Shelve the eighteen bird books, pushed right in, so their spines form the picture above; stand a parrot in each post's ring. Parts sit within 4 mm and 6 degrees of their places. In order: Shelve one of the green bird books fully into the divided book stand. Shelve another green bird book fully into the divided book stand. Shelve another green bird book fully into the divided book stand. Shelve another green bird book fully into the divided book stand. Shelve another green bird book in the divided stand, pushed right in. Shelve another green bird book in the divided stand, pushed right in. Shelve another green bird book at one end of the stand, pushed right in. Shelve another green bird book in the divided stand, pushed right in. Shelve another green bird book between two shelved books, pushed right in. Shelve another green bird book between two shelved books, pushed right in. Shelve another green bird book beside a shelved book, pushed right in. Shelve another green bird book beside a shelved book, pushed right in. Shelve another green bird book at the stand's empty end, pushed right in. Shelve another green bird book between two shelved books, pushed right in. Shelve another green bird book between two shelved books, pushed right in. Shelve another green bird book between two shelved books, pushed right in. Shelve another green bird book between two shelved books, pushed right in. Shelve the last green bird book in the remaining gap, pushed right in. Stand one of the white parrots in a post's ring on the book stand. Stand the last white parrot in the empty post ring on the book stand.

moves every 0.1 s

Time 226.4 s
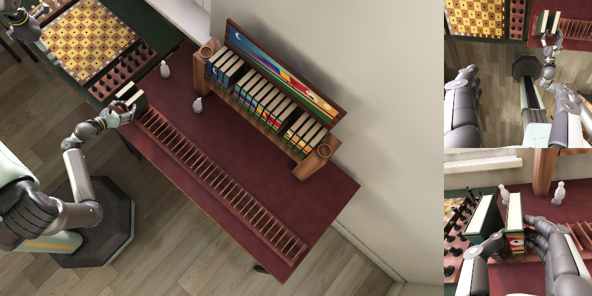C572 R417858413561542567574500433023t500476645i523518647m500517647r477517647e393837293 L363761422501600500574499433126t500576645i523426647m500426647r477426647e288686419

Rt500522492i500490497m500492497r500489496
Rt500527488i500487495m500488495r500486494
R500496499t500525489
R500482499i500486495m500487495r500485494e504499506
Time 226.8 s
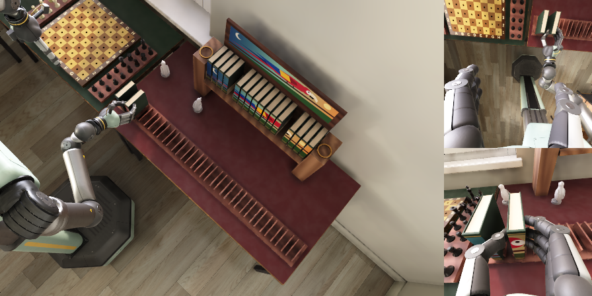C572 R417857413561542567574500433020t500480644i523517647m500517646r477516647e393837293 L363761422501600500574499433126t500576645i523426647m500426647r477426647e288686419

R503466498e505498509
R515461493r500486495e511497503
R528465486e519497494
R540474479e528496483
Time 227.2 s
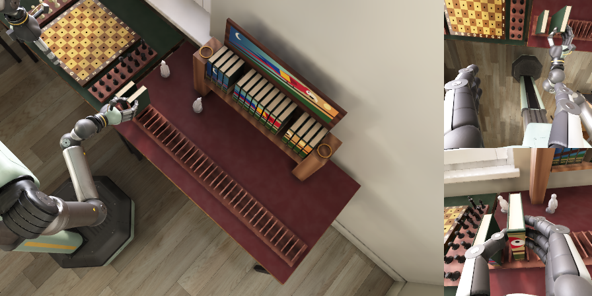C572 R423843410561543567574500433019t500479644i523517647m500517646r477516647e398837293 L363761422501600500574499433126t500576645i523426647m500426647r477426647e288686419

R546483476e534494474
R549487474501501499500e537490468
R548487474e536487466
R548487475e535485464
